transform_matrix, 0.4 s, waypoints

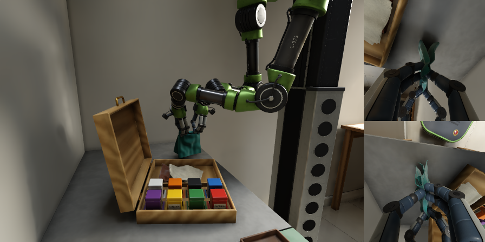R 378 -110 134, 24 9 -97, -42 91 -2, 0, tips 0 -7 143, 12 8 145, -12 8 145. L 449 -77 136, -19 -14 -97, 39 -92 5, 0, tips 0 6 142, 12 -8 145, -12 -8 145. Base. Camera 530 827 399, -8 -97 -22, -100 9 0
right matrix: -0.874 -0.422 0.241 0.378 -0.413 0.907 0.088 -0.110 -0.255 -0.022 -0.967 0.134; gripper: 0.000; thumb: 0.000 -0.007 0.143; index: 0.012 0.008 0.145; middle: -0.012 0.008 0.145
left matrix: 0.900 0.391 -0.191 0.449 0.370 -0.919 -0.136 -0.077 -0.229 0.052 -0.972 0.136; gripper: 0.000; thumb: 0.000 0.006 0.142; index: 0.012 -0.008 0.145; middle: -0.012 -0.008 0.145
base: 0.000 0.000 0.000

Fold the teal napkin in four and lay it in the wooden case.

right matrix: -0.783 -0.582 0.220 0.363 -0.580 0.811 0.083 -0.087 -0.226 -0.063 -0.972 0.153; gripper: 0.001; thumb: 0.000 -0.005 0.142; index: 0.012 0.005 0.145; middle: -0.012 0.006 0.145
left matrix: 0.813 0.556 -0.173 0.424 0.520 -0.827 -0.216 -0.039 -0.263 0.086 -0.961 0.153; thumb: 0.000 0.002 0.142; index: 0.012 -0.004 0.144; middle: -0.012 -0.005 0.144
